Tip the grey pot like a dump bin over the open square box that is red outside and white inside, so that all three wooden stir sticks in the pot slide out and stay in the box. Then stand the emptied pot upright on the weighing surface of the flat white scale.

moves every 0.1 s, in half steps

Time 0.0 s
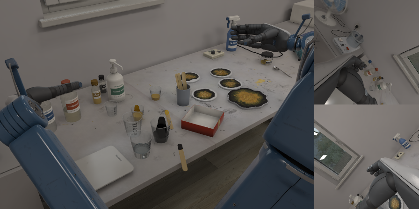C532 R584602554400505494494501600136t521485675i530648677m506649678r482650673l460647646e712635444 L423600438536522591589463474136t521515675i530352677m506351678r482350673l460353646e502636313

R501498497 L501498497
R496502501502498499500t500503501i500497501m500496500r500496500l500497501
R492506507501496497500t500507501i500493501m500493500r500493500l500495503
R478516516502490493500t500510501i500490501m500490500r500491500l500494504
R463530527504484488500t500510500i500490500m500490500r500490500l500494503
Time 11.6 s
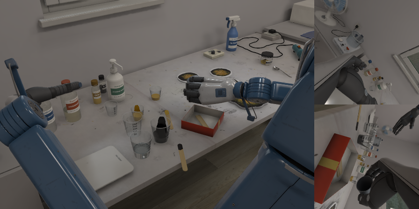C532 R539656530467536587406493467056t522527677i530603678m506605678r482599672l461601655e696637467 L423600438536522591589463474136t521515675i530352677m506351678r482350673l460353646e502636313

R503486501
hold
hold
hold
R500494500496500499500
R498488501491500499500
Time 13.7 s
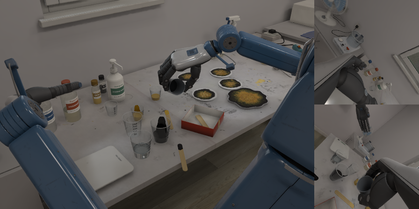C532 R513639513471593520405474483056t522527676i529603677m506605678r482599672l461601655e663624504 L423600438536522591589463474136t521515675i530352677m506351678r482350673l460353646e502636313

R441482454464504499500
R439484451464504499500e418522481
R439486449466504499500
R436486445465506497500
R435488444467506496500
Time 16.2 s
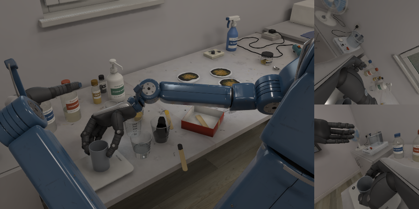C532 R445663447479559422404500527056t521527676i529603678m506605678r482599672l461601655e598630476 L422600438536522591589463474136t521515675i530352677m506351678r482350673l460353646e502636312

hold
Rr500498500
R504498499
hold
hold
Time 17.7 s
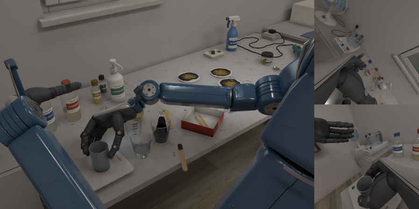C532 R445663447478559423404500527069t521520676i530611678m506612678r482607673l461609655e598631476 L422600438536522591589463474136t521515675i530352677m506351678r482350673l460353646e502636313

Rl500508500
Rt501501500l500504500
hold
R503494503t500498500i500502500m500503500r500503500l500503500
R506488511t500494500i500506500m500506500r500506500l501504500
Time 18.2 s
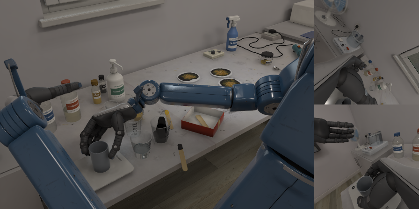C532 R445663447478559423404500527074t521518677i530614678m506614678r482615673l461618655e598631476 L422600438536522591589463474136t521515675i530352677m506351678r482350673l460353646e502636313

R509476522t500491500i500509500m500509500r500509500l501507500
R514460535t500490500i500510500m500510500r500510500l500510499
R516446547t500489500i500510500m500511500r500510500l499510498
R518434553t500489500i500510500m500511500r500510499l499509497
R518426553t500490500i500509500m500509500r500509499l500508497
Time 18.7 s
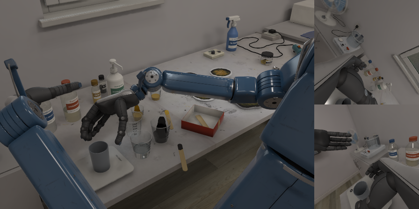C532 R448652457478559423404500528106t521503677i530630678m506631678r482631673l460633653e601628483 L422600438536522591589463474136t521515675i530352677m506351678r482350673l460353646e502636313

R516422549t500494500r500506500
R514422542e497468541
R512420536
R511432526
R508450516
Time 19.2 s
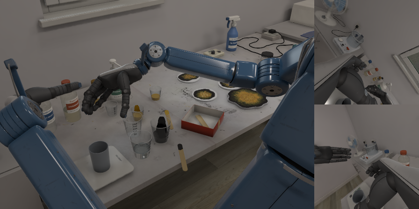C532 R451633467478560423404500528118t521496677i530636678m506636678r482637673l461636651e602621493 L422600438536522591589463474136t521515675i530352677m506351678r482350673l460353646e503636312

R504472507
R503486503
hold
hold
hold
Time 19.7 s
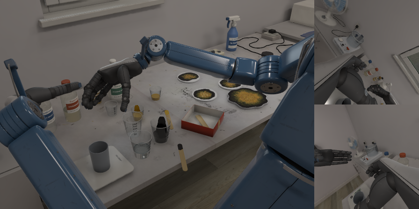C532 R451629468478559423404500527118t521496677i530636678m506636678r482637673l461636651e602620494 L422600438536522591589463474136t521515675i530352677m506351678r482350673l460353646e503636312

hold
hold
R504498501
hold
hold
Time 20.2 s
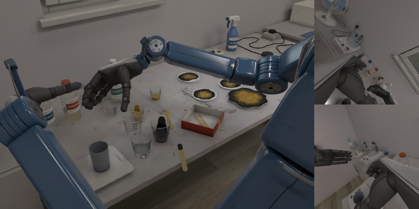C532 R452630468478559423404500527118t521496677i530636678m506636678r482637673l461636651e602620494 L422600438536522591589463474136t521515675i530352677m506351678r482350673l460353646e503636312

hold
hold
hold
hold
hold
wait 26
done
